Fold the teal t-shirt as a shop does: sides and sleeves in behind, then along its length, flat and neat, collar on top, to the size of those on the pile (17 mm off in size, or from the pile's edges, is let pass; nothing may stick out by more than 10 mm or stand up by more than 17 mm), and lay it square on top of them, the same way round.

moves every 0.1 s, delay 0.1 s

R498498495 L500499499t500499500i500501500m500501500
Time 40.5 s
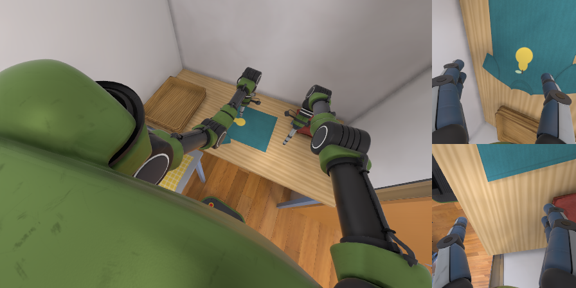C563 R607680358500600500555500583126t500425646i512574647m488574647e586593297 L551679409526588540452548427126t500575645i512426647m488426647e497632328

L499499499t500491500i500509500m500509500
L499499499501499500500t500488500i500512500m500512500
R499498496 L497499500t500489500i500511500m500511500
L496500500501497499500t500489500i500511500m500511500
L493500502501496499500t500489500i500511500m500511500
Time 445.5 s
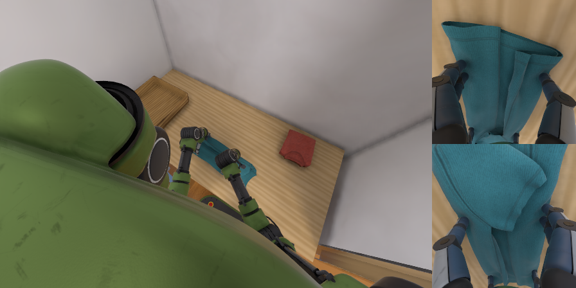C563 R524711323500600500435500424124t500429645i512570647m488570647e547655231 L481712358500600500559500581124t500571645i512430646m488430647e460655258

Li500501501
Lm500501500
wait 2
R500500499t500501501
R500497499i500499500m500499500
R500491499
R499486500
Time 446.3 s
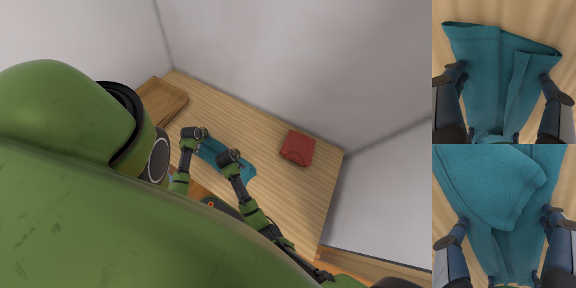C563 R524711323500600500435500424124t500429646i512570647m488570647e547656231 L481712358500600501559499581124t500571646i512430647m488430646e460655258

R498482502500500501500
R495483504i500501500 Lm500502501
R492485507m500501500
R489488509
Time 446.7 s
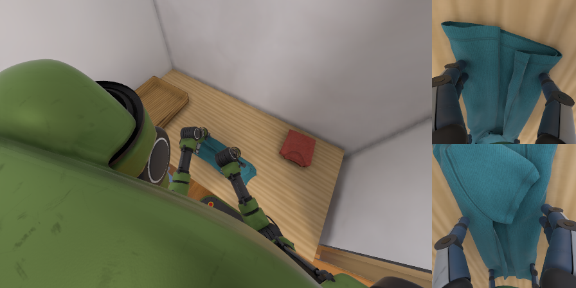C563 R524706324499600500435500424123t500430646i512569647m488569647e547655232 L481712358500600501559499581123t500571646i512430647m488430646e460655258

R487490511499499500500
R486492512t500499499 Lt500499500i500502500
R485493512500499500500
R486493511
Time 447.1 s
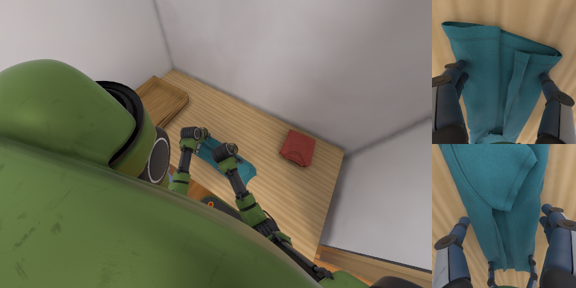C563 R519702327499600499436499423124t500429646i512570647m488570647e544654236 L481712358500600501559499581123t500571646i512430647m488430647e460655258

R489494509
R493496505
hold
R499499501
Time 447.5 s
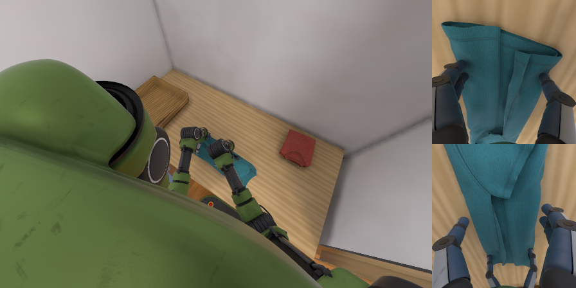C563 R515700331500600500436499423125t500429645i512570647m488570647e542653240 L481712358500600500559499581123t500571645i512431646m488430647e460655257

hold
hold
Lm500503501
Li500501501
hold
hold
hold
R500500500
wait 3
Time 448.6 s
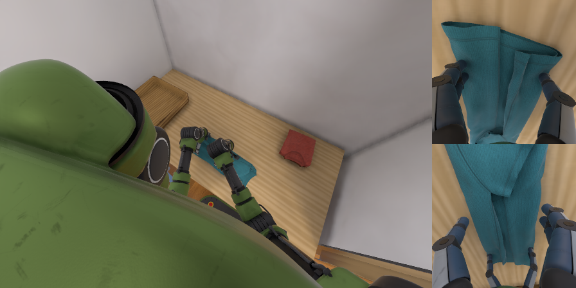C563 R515700331499600500436499423125t500429645i512570647m488570647e542653241 L481712358500600500559500581123t500571645i512430647m488430647e460655258

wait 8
R499500500
R498501501 Li500502500
R495503503500499500500
R492505505
R490506507 Lm500502500
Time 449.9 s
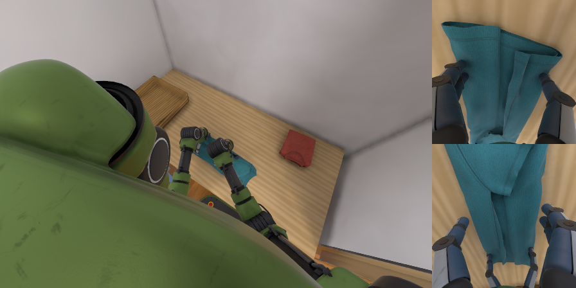C563 R514701332499600500436499423125t500429645i512570647m488570647e541652241 L481712358500600500559500581123t500571645i512431646m488431647e460655258

R489506508
R490507508
R492510505500499499500 Lt500500501i500501501
R495512503
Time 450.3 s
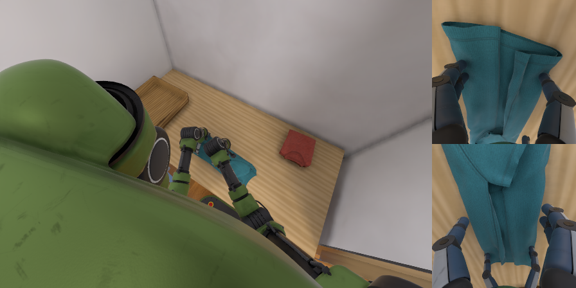C563 R511703335499600500437499423125t500429645i512570647m488570647e539651245 L481712358500600500559499581123t500571645i512431646m488431646e460655258

R497514502
R499515501 Lt500499500
R500515500 L500504498i500501500m500501501
R500511500
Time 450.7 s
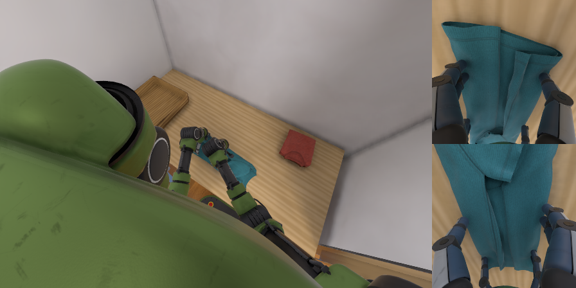C563 R509708336500600499437500422125t500429645i512570647m488570647e538650246 L481712358501600501559499581123t500571646i512431647m488431646e460655257

R500507500
hold
hold
hold
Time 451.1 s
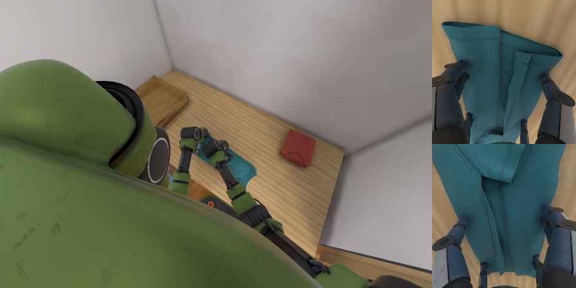C563 R509711336500600499437500422125t500428645i512570647m488570647e538650246 L481712358500600500559499581123t500571645i512431646m488431647e460655257

Rt500501501 Lt500498501
R501500498
R502500498 Li500500501
R504501496
R507501494500501500500 Lt500498500m500500501
R510501491
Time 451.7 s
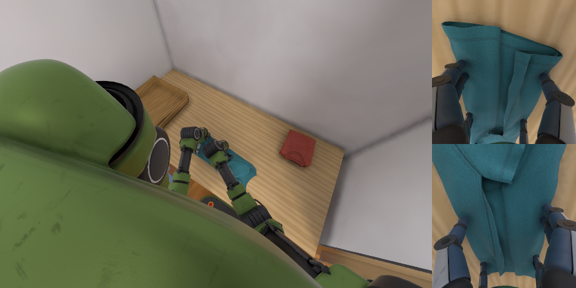C563 R510711336500600500437500422125t500429646i512570647m488570647e538650246 L482712358500600500559499581123t500571646i512430647m488431647e460655257

R512500490 Li500501500
R512500489500501500500t500501500m500499500 Lm500501500
R513500488i500499500 Lt500498501
R513501488 Li500501500
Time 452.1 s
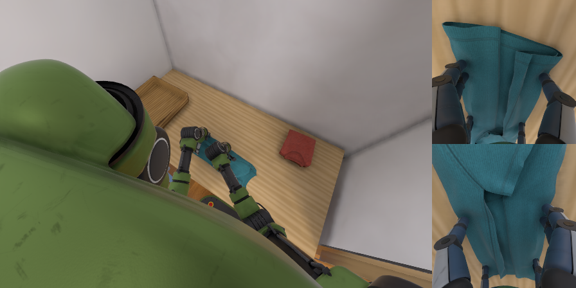C563 R513711333500600500437500423124t500429646i512570647m488570647e541652242 L481712358500600500559500581123t500571645i512430647m488431647e460655258

R513501488500501500500
R513500489 Lm500501500
R513500488
R513500488500501501500 Lt500497501
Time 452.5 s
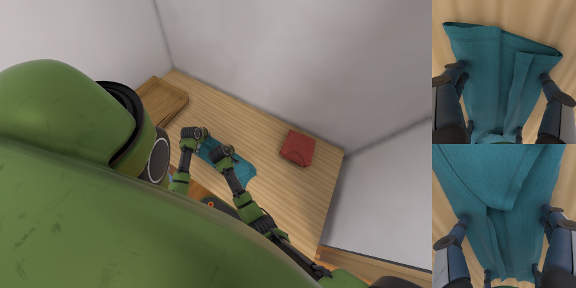C563 R517711329500600500436500423124t500429646i512570647m488570647e543654238 L482712358500600500559500581123t500571645i512430647m488431647e460655258

R513501488
R513501489
R513501489
R512501489 Li500501500
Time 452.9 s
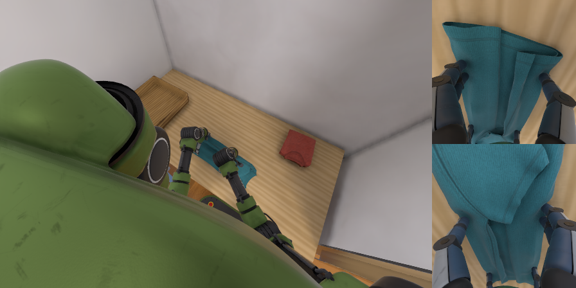C563 R522711325499600501435500424123t500429646i512570647m488570647e546655233 L481712358500600500559500581123t500571645i512430647m488431647e460655258

R512501489 Lt500497502
R513501489
R513501489
R513501489
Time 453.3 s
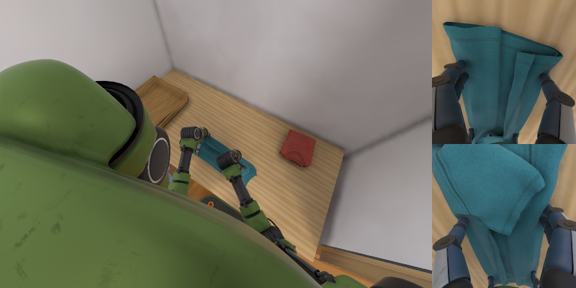C563 R526711322499600501436500424124t500429645i512570647m488570647e549656229 L482712358500600500559499581123t500571646i512430646m488431647e460655258

R513501489
R513501489
R513501488 Lm500501500
R513501489t500501500
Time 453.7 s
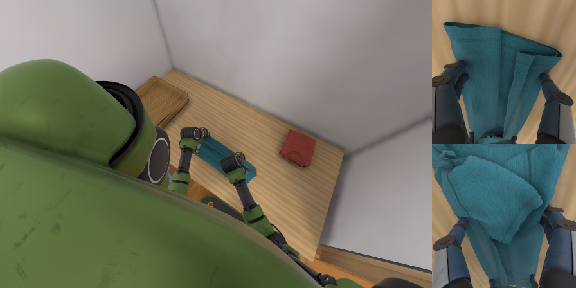C563 R530711318499600501436500423124t500428645i512570647m488570647e551657224 L482712358501600501559499581123t500571646i512430646m488431647e460655257

R514501489 Lt500497500i500501501
R514501489 Lm500501500
R513501489t500502501 Lm500501500
R513501489 Lm500500501
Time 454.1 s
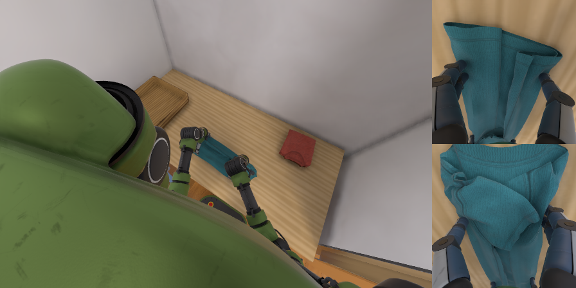C563 R535711315500600501436500423125t500428645i512570647m488570647e553657219 L481712358501600501559499581123t500571645i512430647m488430646e460655257

R513501489
R511501490
R509500492t500502501 Lm500501500
R506501494
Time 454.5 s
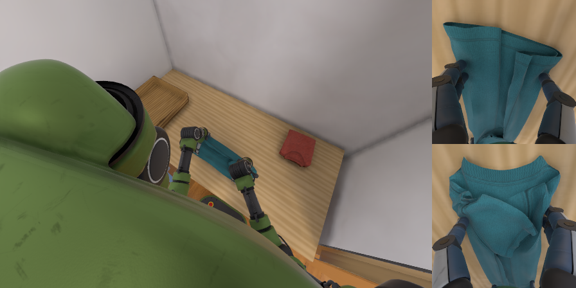C563 R539712311499600501436500424124t500429645i512570647m488570647e554657215 L481712358500600500559500581123t500570645i512430647m488430647e460655258

R504501496t500502501
hold
hold
hold
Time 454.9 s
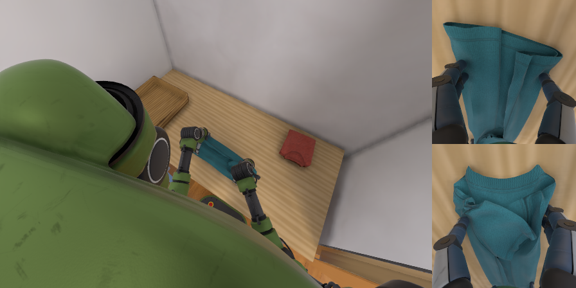C563 R541712310499600501436500424124t500429646i512570647m488570647e555657213 L481712358500600500559500581123t500571645i512430647m488430646e460655258

hold
R500500499 Lt500497501
R500499499 Lt500497502i500502500
R499495498499501499500
R498492497
R497488496t500501500
R497487496t500500499
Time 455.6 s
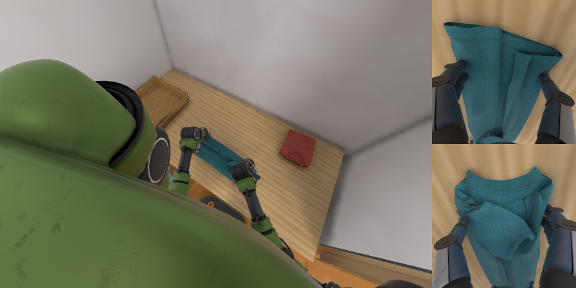C563 R541710309500600500435500424123t500430646i512570647m488570647e555657214 L481712358500600501559499581123t500571646i512431646m488430646e460655258

R497486496t500499499 Lm500501501
R497486496 Li500501501
R497485497t500499500
R497485499
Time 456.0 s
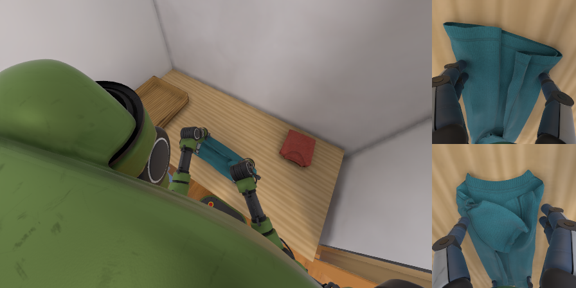C563 R540706308500600500435500424123t500430645i512570647m488570647e555657213 L481712358501600501559499581123t500571646i512431646m488430647e460655258

R497485502
R497485503 L499504498
R498485504 Lt500497500m500502500
R498486504
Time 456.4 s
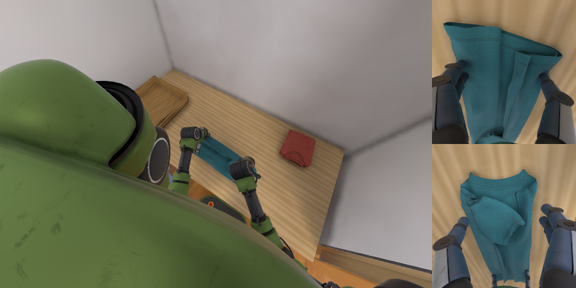C563 R539700308500600500435500424123t500429645i512570647m488570647e555657214 L481712358500600501559499581123t500571646i512431647m488430647e460655258

R498486503
R498488503
R499491502
R499495501
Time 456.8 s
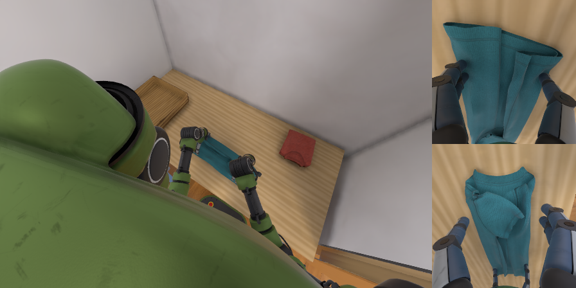C563 R538696309500600500435500424123t500429645i512570647m488570647e554657216 L481712358500600500559500581123t500571645i512431647m488431646e460655258

hold
Lt500497502
hold
Lm500501501
Li500500499
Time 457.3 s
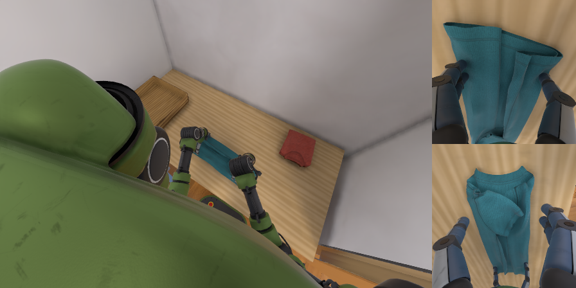C563 R538694310500600500435500424123t500429645i512570647m488570647e554657217 L481712358500600500559500581123t500571646i512431647m488431646e460655258

hold
R498500502 L499501498m500501500
R496501504 L499498498
R492502508 L499494499499501501500i500500501
R490503510 L500490499
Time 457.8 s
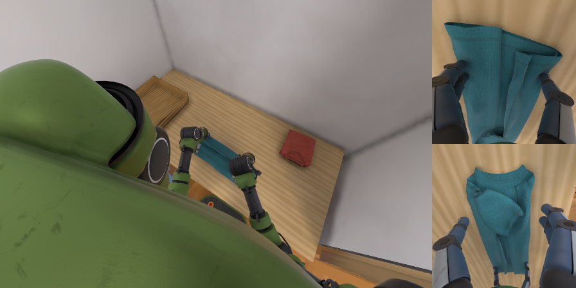C563 R537695310500600500435500424123t500429645i512570647m488570647e553657218 L481711357500600500559500581122t500570646i512431646m488431647e460655257

R489503511500499500500 L500486499t500499500m500499500
R489503511 L500485499t500501499
R490503509 L500487499t500502499
R492503506 L500490499t500502499
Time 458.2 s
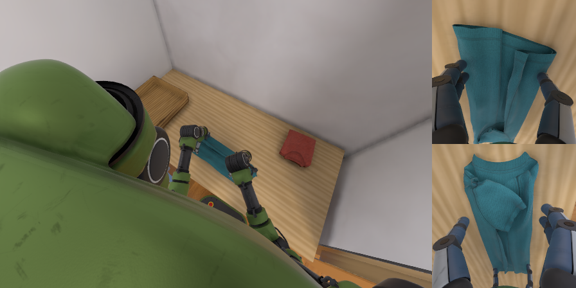C563 R534696314500600500435500424123t500429645i512570647m488570647e552657222 L481708357500600500559500581121t500568646i512430647m488431647e460655257

R495501503 L500494499
hold
R500500500
hold
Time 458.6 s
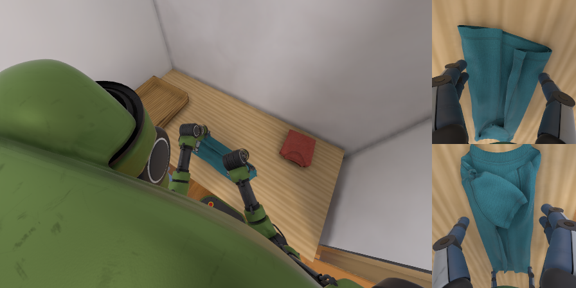C563 R532697316500600500436500424123t500429645i512570647m488570647e551657224 L481705357500600500559501581123t500570646i512431647m488431647e460655258

L500499499
Rt500504500i500496500m500496500 Lt500496500i500504500m500504500
Rt500505500i500495500m500495500 Lt500495500i500509500m500509500
R499500500t500505500i500495500 Lt500495500i500504500m500504500
R497501502t500505500i500495500m500496500 L499499500t500495500i500504500m500504500
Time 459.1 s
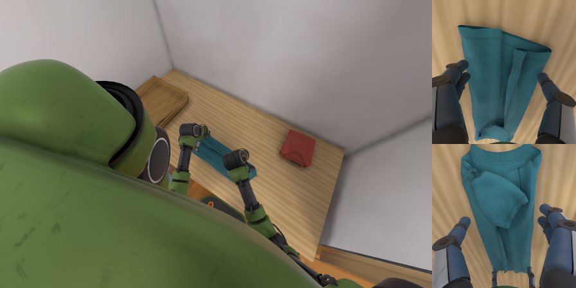C563 R532697316500600500436500424117t500432646i512566647m488566647e551657224 L481705357500600499559501581115t500567646i512435647m488435647e460655258

R495501504t500505500i500495500m500496500 L498499501t500499500i500499500m500499500
R493502507t500501500i500499500m500499500 L498498502t500494502i500505501m500505501
R491503509t500506501i500496501m500496501 L497498503t500498500i500502500m500502500
R489504511t500501500i500499500m500498500 L497498504t500495500i500503500m500503500
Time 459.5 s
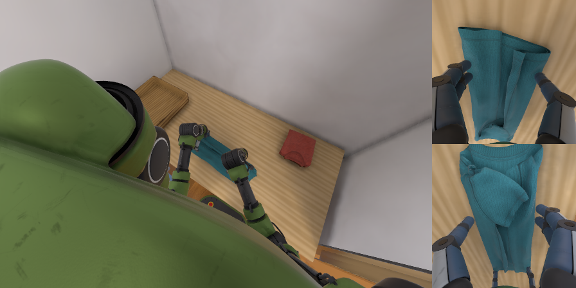C563 R530697318500600500435500424107t500438646i512561647m488562647e550656227 L481705358500600500559501581105t500561647i512439647m488439647e460656259

R489505511501499501500t500504500i500497500m500497500 L496498504t500489501i500507501m500507501
R489504512t500508501i500494501m500494501 L497498504t500501499i500500499m500500499
R489505511t500499500i500501500m500500499 L497498503
R488504512 L497498503
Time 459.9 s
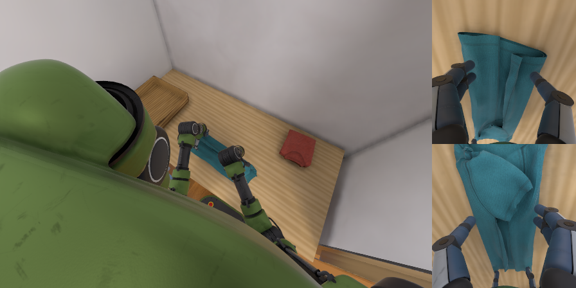C563 R526699323500600500436500423096t500444646i512557647m488557648e548655231 L480704360500600500559501581097t500556646i512443647m488443647e461656260

R489504511m500503499 L496498503
R489504511 L496498504i500499500
R489504511 L497498504
R490506510500499500500 L497499503
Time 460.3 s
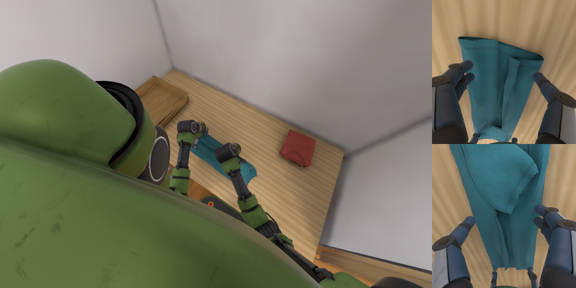C563 R523701327500600500436500423103t500440646i512560647m488560646e546655234 L478704361500600499559501581103t500561645i512440647m488440646e461656261

R491507509 L498501503
R494510506 L498505502
R497513503 L499509501
R499515501 L500512499
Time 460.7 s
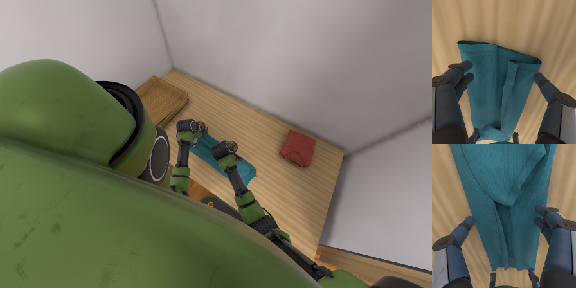C563 R520703330500600500437500423103t500440646i512560647m488560647e544654238 L477705362500600499559501580103t500561645i512440647m488440646e462656263

R500515500 L501513498
R500513499 L501511498
R500511499 L500509499
R500507498 L500506499
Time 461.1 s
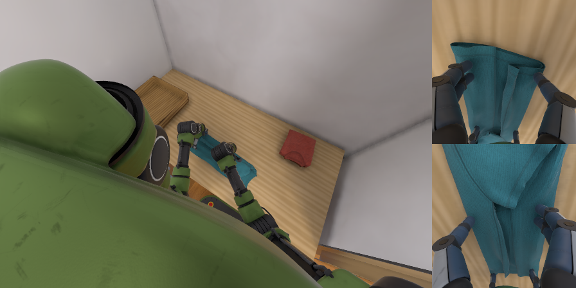C563 R519709331500600500437500423103t500440646i512560647m488560647e544653238 L477709363500600499559501581103t500561645i512440647m488440646e462656262

R500504498
L500501499
hold
Ri500500499
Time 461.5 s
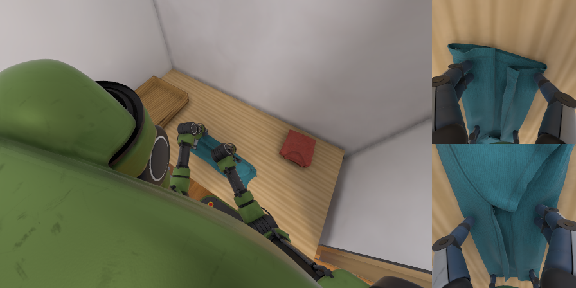C563 R519711331500600500437500423103t500439646i512560647m488560647e544653238 L477711363500600500559501581104t500561645i512440647m488440646e462656262

Rt500499499
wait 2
R500500499 L500500499t500501500
L500501499
R500501499 L500502499
hold
L501502499m500500501
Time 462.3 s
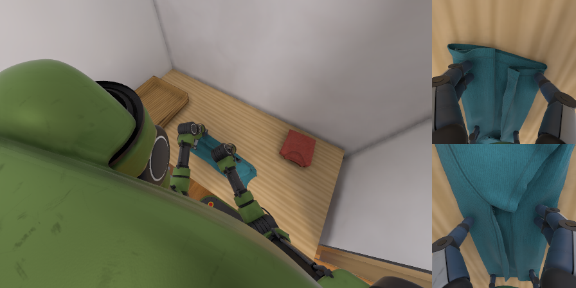C563 R519711331500600500437500423104t500438645i512560646m488560647e544653238 L477711363500600499559501581104t500561645i512440647m488440646e462656263

Rt500501501i500501501
Lm500500501
Li500501500
L500502498501500499500
hold
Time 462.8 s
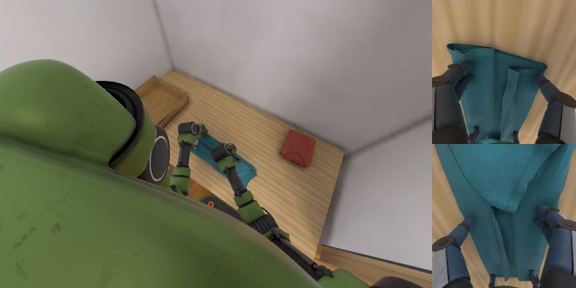C563 R519711331500600500437500423104t500439646i512560647m488560646e544653238 L477711363499600499559501581105t500561645i512439646m488439647e461656263

Lt500500501
Rt500495500i500505500m500506500 Lt500505501i500497501m500496500
R499500498t500487499i500513499m500513500 L499502497t500512500i500489501m500487499
R498500497t500486499i500514499m500515500 L498501496t500514499i500487500m500486499
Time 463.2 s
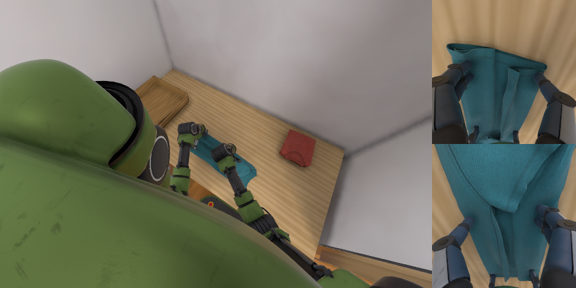C563 R519711331500600500437500423106t500438646i512561647m488561647e544653238 L477711363500600500559500581106t500562646i512439646m488439647e462656263

R498500496t500488498i500512498m500511498 L497501495t500512498i500489499m500488498
R497500496t500497500m500506499 L497501494t500506499i500493499m500493499
R497500495t500502500m500502499 L497501494t500499500i500498500m500499500
R497500495t500504501i500501500m500499500 L497501495t500492503i500506502m500507503
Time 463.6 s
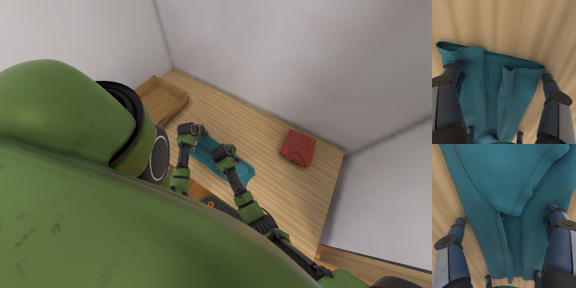C563 R518711330500600500437500423126t500423644i512576646m488576646e544654238 L477711362500600500559500581126t500577645i512424646m488423645e462656261

R498500496i500499500m500495501 L498501495t500496501i500505501m500506502
R498500497t500502501i500498501m500497501 L498501496t500495502i500506502m500506502
R499501498t500506502i500494502m500495502 L499502497t500492503i500508503m500509503
Rt500509503i500492503m500493503 Lt500489503i500510503m500510503
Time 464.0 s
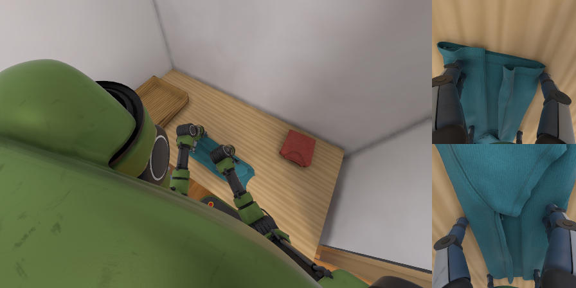C563 R518711329500600500437500423126t500427645i512576646m488574646e544654237 L476711361500600499559501581126t500572646i512427647m488427647e462656261

Rt500507502 L500501499t500492502
Li500507502
Rt500501500m500497501 Lt500498500
Rt500499500i500497501 L501502500t500501499i500504501m500504501
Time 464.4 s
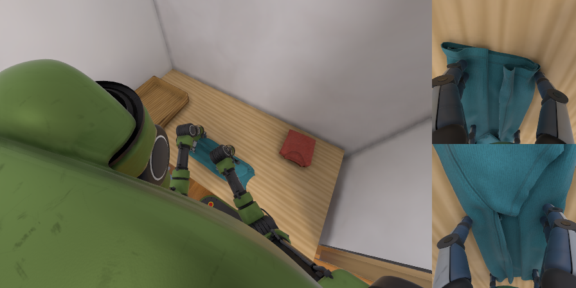C563 R517711329499600500437499422119t500435648i512572647m488571648e544654238 L476711361499600499559501581115t500563649i512431648m488431648e462656261

Rt500498499m500498500 Lt500503499i500502501m500503501
Rt500497499i500498500m500499500 Lt500504499i500502500m500502500
Lt500504499i500501500m500501500
Lt500504499m500501500
Rt500499499i500499500m500499500 Lt500504499i500501500m500501500
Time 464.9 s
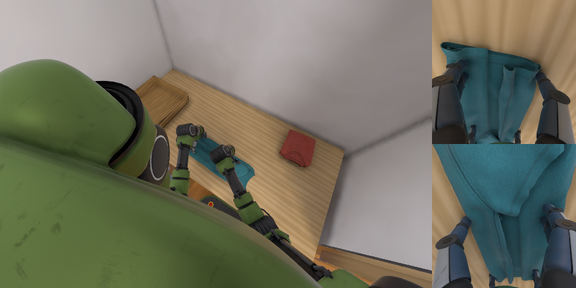C563 R517711329499600499437499423122t500432647i512572647m488571647e544654237 L476711360499600499559501581119t500566648i512430647m488430647e462656261

Rt500498499 Lt500503499i500500499m500501500
Rm500499500 Lt500502499m500501500
hold
Rt500501500i500497501m500498501 Li500500501m500501501
R500499499t500503501i500496501m500497501 L501500499t500502500m500500501
R500497498m500496501 L500498499t500503499i500499500m500499500
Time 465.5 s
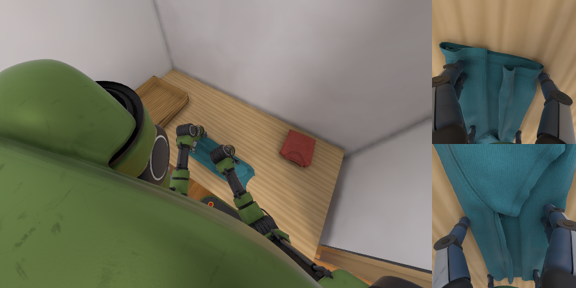C563 R517711329499600500437499423124t500431646i512572646m488572647e544654237 L476711360500600499559501581125t500571646i512429646m488429646e462656260

R500492498 L500494499t500503499i500498500m500499500
R501488498501500499500 L500489498m500499500
R502484497m500499500 L500486498502500499500m500499500
R503483495501500499500t500499499 L499485498
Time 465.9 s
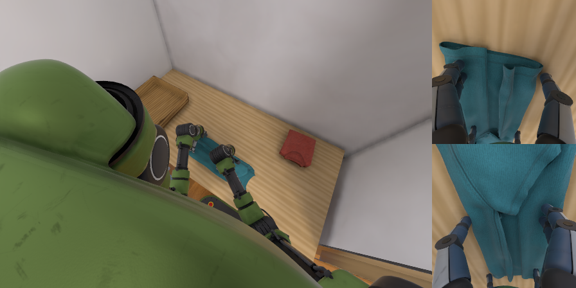C563 R518709328500600500437500423118t500433647i512569647m488568647e544654236 L476709360500600500559500581126t500574645i512427646m488427647e462656259

R506484492t500496498i500501499m500502499 L497486498
R508487490 L496489498
R507492493500499500500t500497499
Ri500501500
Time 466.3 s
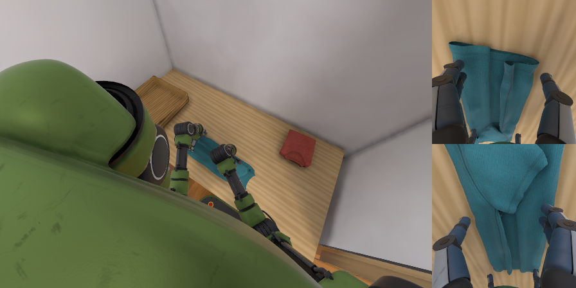C563 R519704326501600501437501422122t500430645i512569647m488569647e545654235 L475705360501600501559499581126t500574645i512427646m488427647e462656259

R501499498
hold
Rt500498500i500501500m500501500
R502499497 L501499498
R505498494m500501500 L502498496
